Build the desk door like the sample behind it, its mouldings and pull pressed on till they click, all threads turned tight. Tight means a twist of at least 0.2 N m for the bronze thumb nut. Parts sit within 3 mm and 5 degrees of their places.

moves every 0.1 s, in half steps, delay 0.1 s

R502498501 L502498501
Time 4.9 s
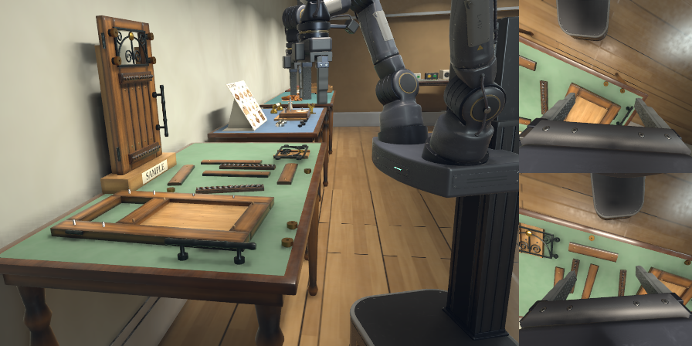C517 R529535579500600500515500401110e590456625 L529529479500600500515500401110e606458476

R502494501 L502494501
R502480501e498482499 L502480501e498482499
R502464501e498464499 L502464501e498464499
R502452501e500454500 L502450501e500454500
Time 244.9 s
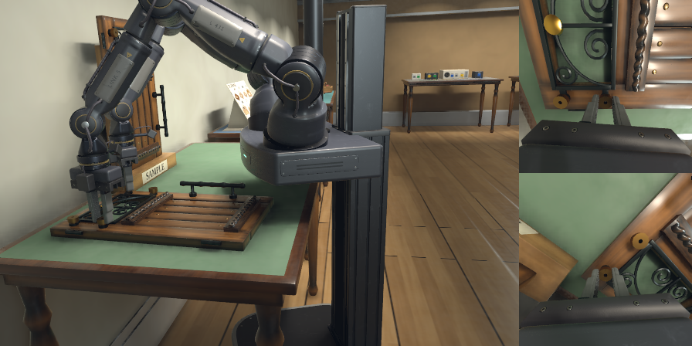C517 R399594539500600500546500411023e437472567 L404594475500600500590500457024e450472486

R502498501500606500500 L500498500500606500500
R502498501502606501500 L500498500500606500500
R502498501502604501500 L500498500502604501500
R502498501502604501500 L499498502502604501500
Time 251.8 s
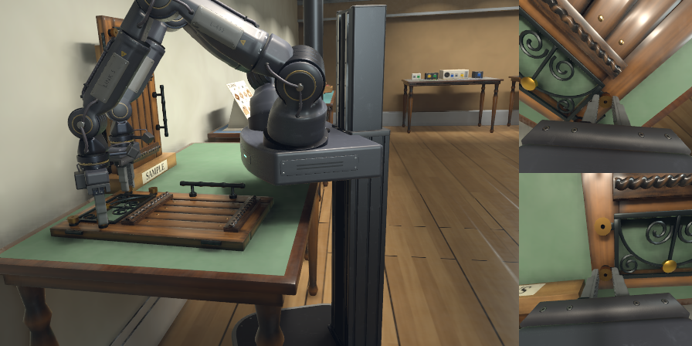C517 R399594539500600500469500405023e440471559 L404594475500600500533500406023e451472478

R502498501502604501500 L501500502500604500500
R502498501502604501500 L501498502500604500500
R502498501502606501500 L501498502501606498500
R502498501500604500500 L501498502501604498500
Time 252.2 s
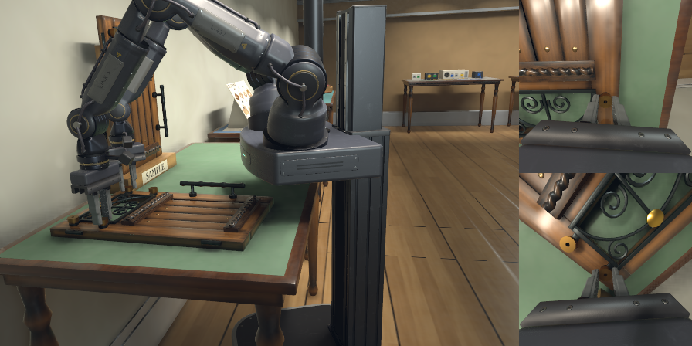C517 R399594539500600500411500455023e444471551 L404594475500600500456500410023e451473470

R502498501500604500500 L501498502502604501500
R502498501500602500500 L501498502502604501500
R502498501500606500500 L501498502502606501500
R502498501500606500500e514514467 L501498502500606500500
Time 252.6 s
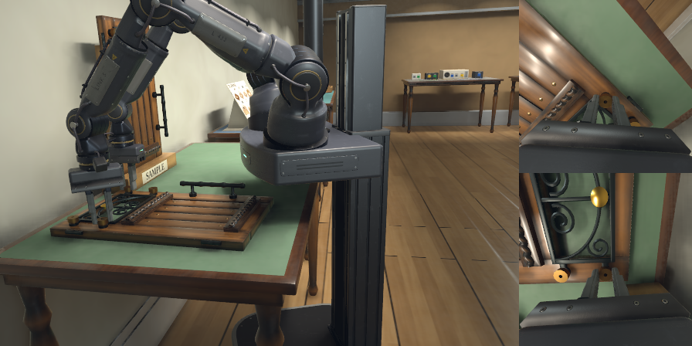C517 R399594539500600500405500530023e447473543 L404594475500600500406500467023e452475462

R502498501500604500500 L501498502500604500500
R502498501501604498500 L501498502500604500500
R502498501501598498500 L501498502500600500500
R502498501500560500500 L501498502500562500500
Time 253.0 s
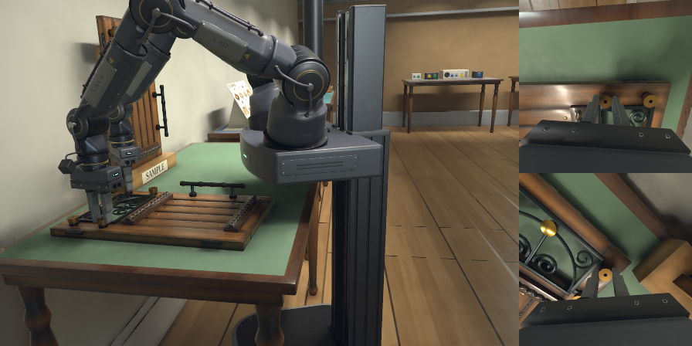C517 R399594539500600500454500589023e451476535 L404594475500600499410500543023e454478454

R502498501500522500500
hold
hold
R502498501500498500511 L501498502501500498511
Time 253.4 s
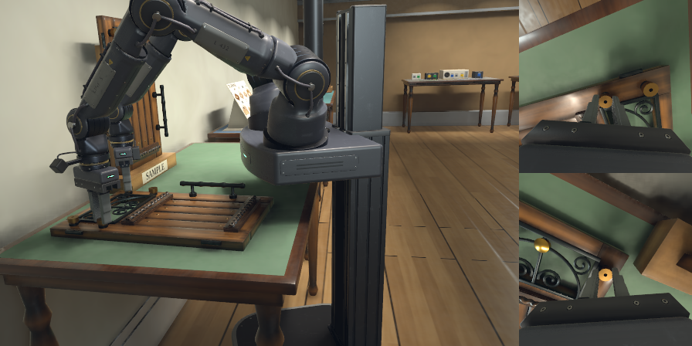C517 R399594539500600500471500596023e452478533 L404594475500600500419500559023e454479452

hold
hold
hold
hold
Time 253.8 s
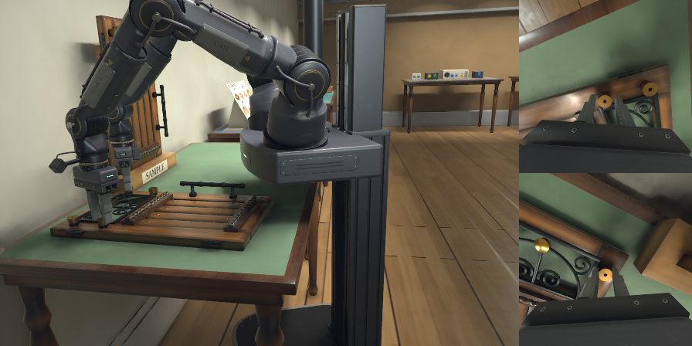C517 R399594539500600500471501596030e452478533 L404594475500600500419500559034e454479452

hold
R501498502500492500500 L502498501500492500500
R501498502500456500500 L502498501499456502500
R501498502500418500500 L502498501499418502500
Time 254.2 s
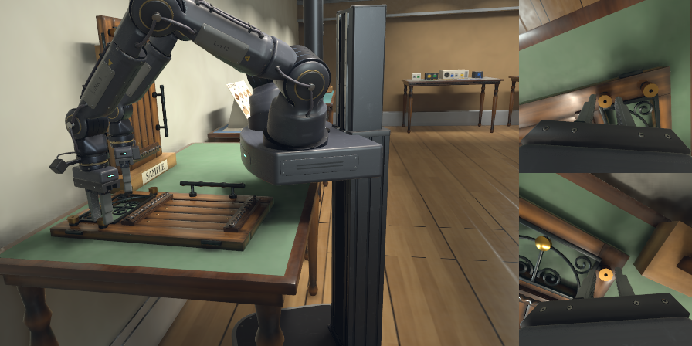C517 R399594539500600500465500594034e452477533 L404594475500600500416500554034e454479452

R501498502500398500500 L501498502500398500500
R501500502500394500500 L502498501500394500500
R501500502499396502500 L502498501500396500500e492486541
R502498501498394499500 L504498501500394500500
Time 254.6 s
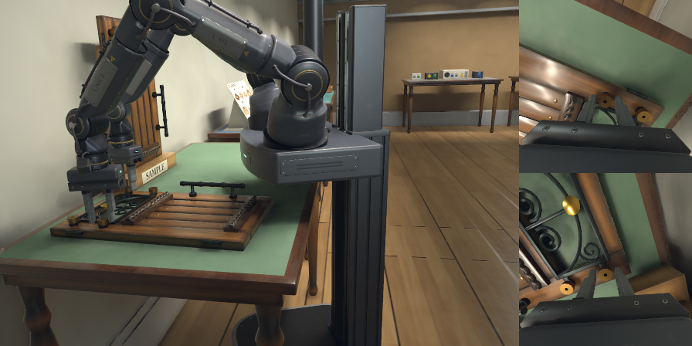C517 R399594539500600501410500544034e449474539 L404594475500600500402500482034e453476458

R502498501498396499500 L501498502500394500500
R501498502500396500500 L501500502500394500500
R502498501500396500500 L502498501500398500500
R502498501500394500500 L502498501500394500500
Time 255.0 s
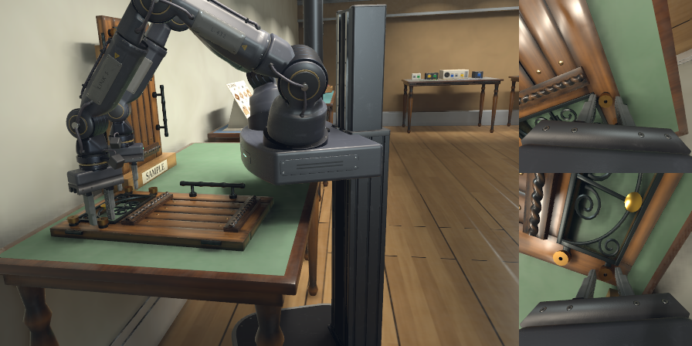C517 R399594539500600500405500469034e445472547 L404594475500600500443500418034e452473467

R502498501500394500500 L502498501500394500500
R502500501500404500500 L502498501500404500500
R501498502498438499500 L502498501500438500500
hold
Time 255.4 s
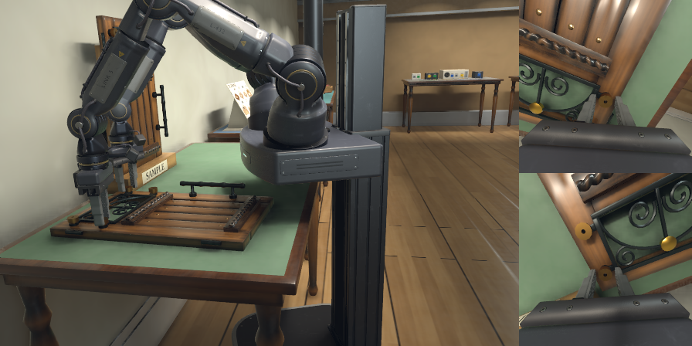C517 R399594539500600500450500413034e442471555 L404594475500600500512500401034e451472474

R502498501500498500500
R502500499
R502500501500500500493 L502498501500500500493
hold
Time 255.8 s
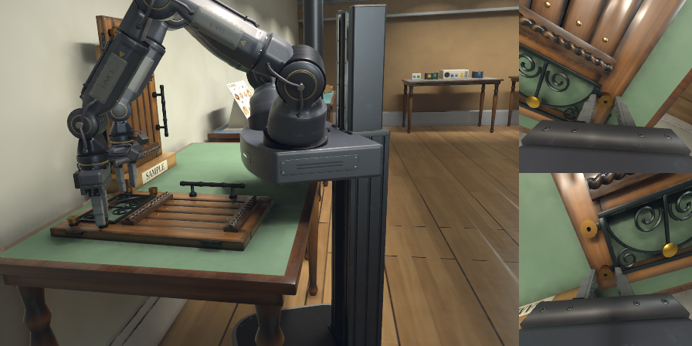C517 R399594539500600500454500411034e441471556 L404594475500600500516500401034e451472476

R502498501
hold
L502498501500500500493
R502498501500502500493
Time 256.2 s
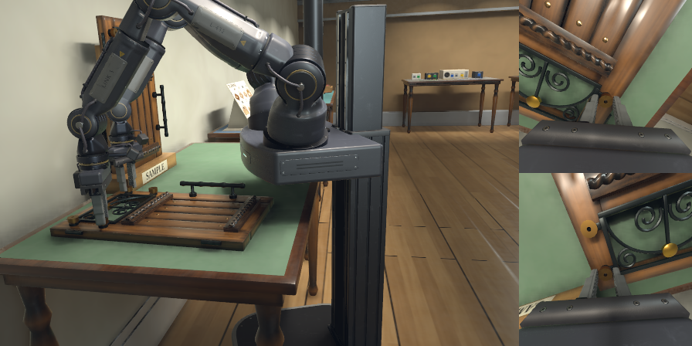C517 R399594539500600500454500411027e441471556 L404594475500600500516500401023e451472476

L502498501500500500493
R502498501500500500493
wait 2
R502498501500506500500 L502498501500508500500
R502498501500544500500 L502498501500544500500
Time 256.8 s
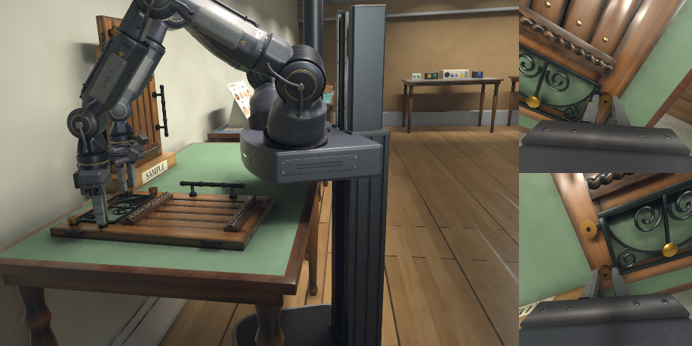C517 R399594539500600500453500411023e441471556 L404594475500600500516500401023e451472476

R502498501500584500500 L502498501500584500500
R502498501502600501500 L502498501500602500500
R502498501502604501500 L502498501500606500500
R502498501502604501500 L501500502500608500504
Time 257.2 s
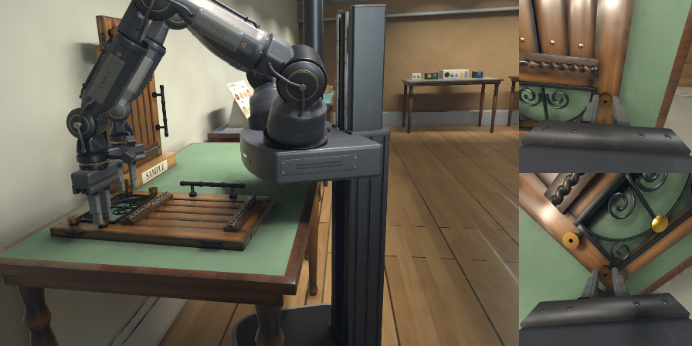C517 R399594539500600500416500446023e443471551 L404594475500600500467500406024e451472470

R502498501500604500500 L501500502500608500504
R502498501500604500500 L502500501500608500500
R502498501502606501500 L502498501500606500504
R502498501502606501500 L502498501500606500500
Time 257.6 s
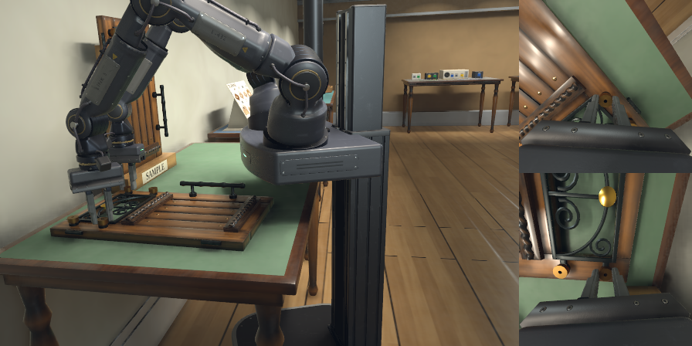C517 R399594539500600500402500520023e447473543 L404594475500600500409500458024e452475462

R502498501500606500504 L502498501500606500504
R501498502500610500504 L502500501500608500500
R502500501500600500500 L501500502502596501504
R502500501500564500500 L501500502500564500500
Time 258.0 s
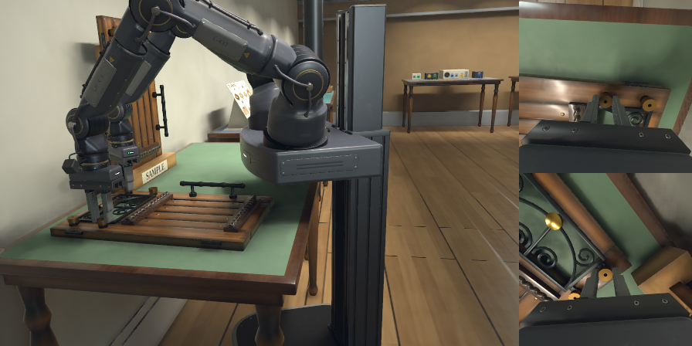C517 R399594539501600500444500583025e451476535 L404594475500600500406500533024e453477455

R502500501500524500504 L502498501500526500504
R504500501500506500500
hold
hold
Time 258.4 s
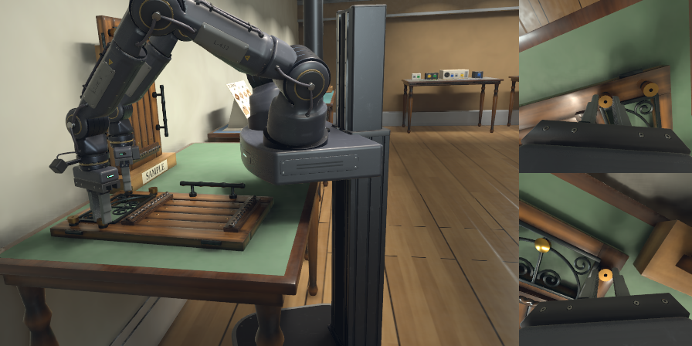C517 R399594539500600500470500595024e452478532 L404594475500600500419500559025e454479452

hold
hold
R504500501500500500518 L501498502500500500517
hold
hold
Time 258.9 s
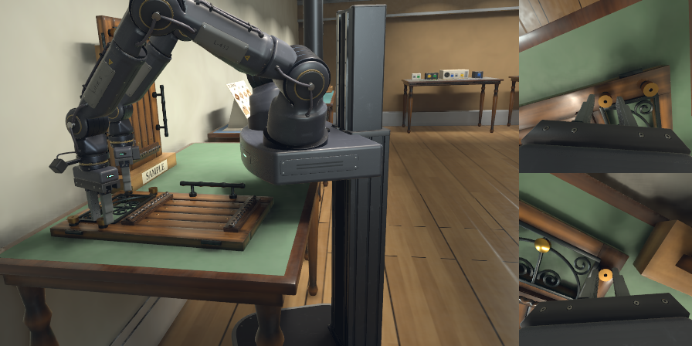C517 R399594539500600500470500595024e453478532 L404594475500600500419500559042e454479452

hold
hold
hold
R501490502 L502492501
R501476502 L502476501
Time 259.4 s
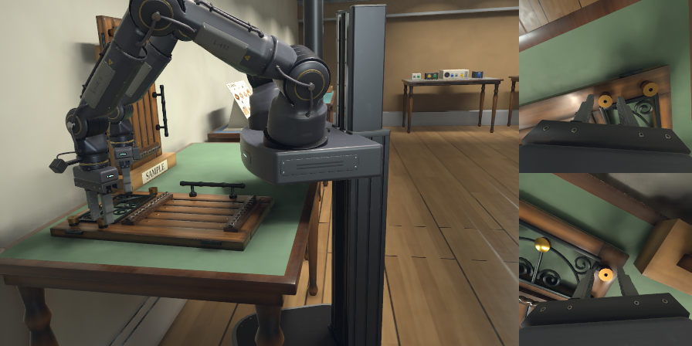C517 R399594539500600500470500595042e453478532 L404594475500600500419500559042e454479452

R503456503 L507454498
R507436504 L512432495
R517422507 L522420490
R526414512 L532414483
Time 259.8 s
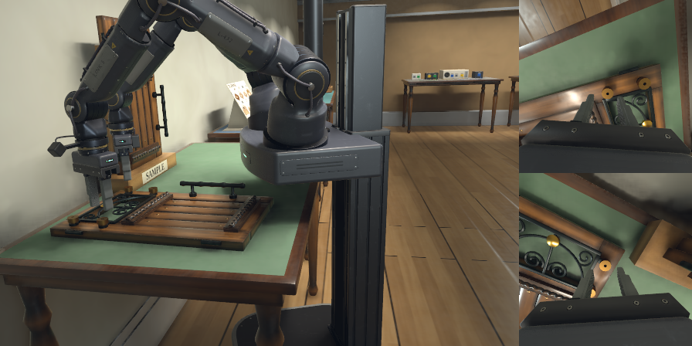C517 R400583539500600500470500595042e456472533 L405583474500600500419500559042e458473451

R535412515 L541414475
R541416517 L546416472
R537428515 L543430475
R529444513 L535444481
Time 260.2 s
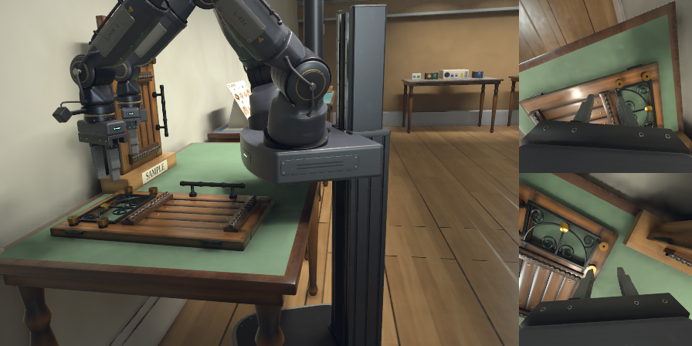C517 R408565542500600500470500595042e467458537 L414565468500600500419500559042e471460448

R518466510 L522466490
R509484505 L510484495
hold
R501500502
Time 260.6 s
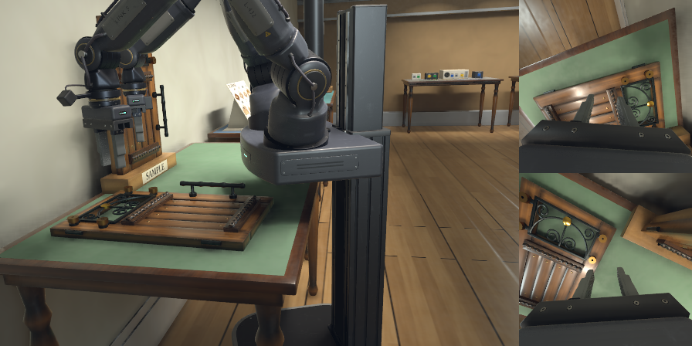C517 R411559543500600500470500595042e473453539 L418559466500600500419500559042e479454446

hold
hold
hold
hold
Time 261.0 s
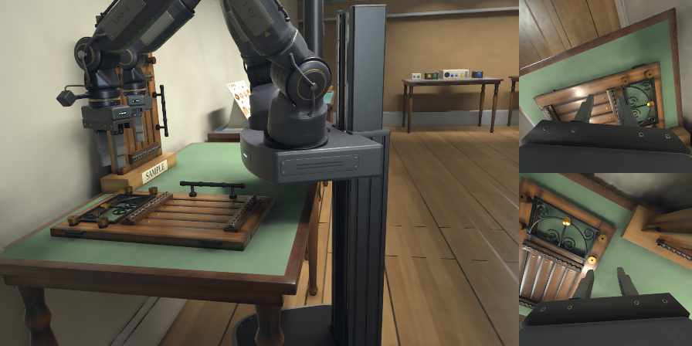C517 R411559544500600500470500595042e473453539 L418559466500600500419500559042e478454446

L501498502
hold
hold
hold
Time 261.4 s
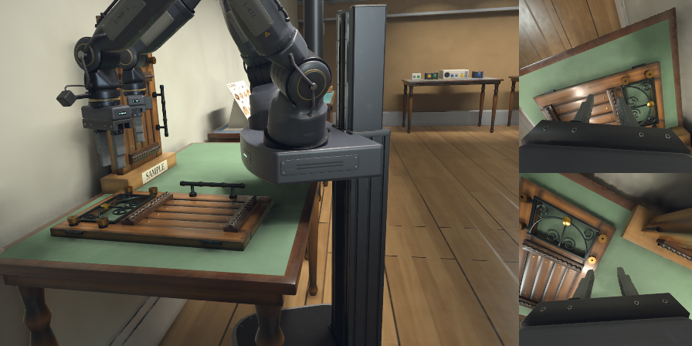C517 R411559544500600500470500595042e473453539 L418559466500600500419500559042e478454446

done
